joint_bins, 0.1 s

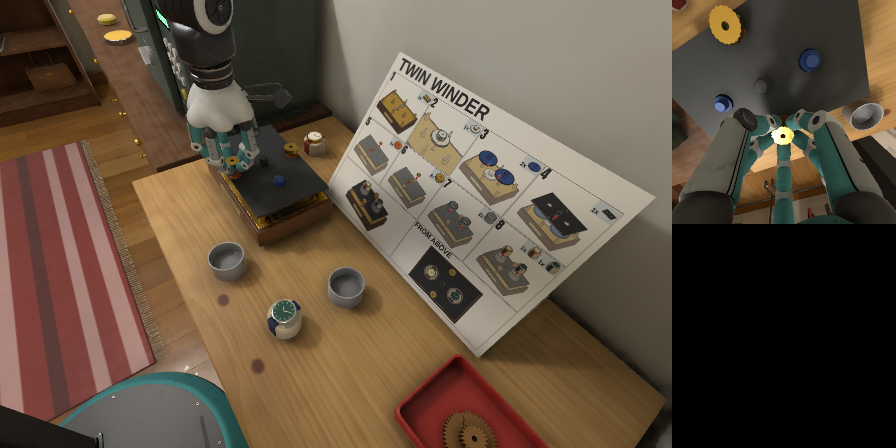R joints -33 47 110 1 23 -166, 463 266 111, 0 1 -100, -95 -32 0, 20, tips 0 -19 146, 17 -6 146, 10 13 146, -11 15 146, -18 -6 146. Torso joints 861. Camera 396 -240 505, 33 57 -76, 89 -45 5

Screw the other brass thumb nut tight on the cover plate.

128 128 128 128 128 128 8 128 128 128 128 128 128 128 128 128 128 128 128 128 128 128 128
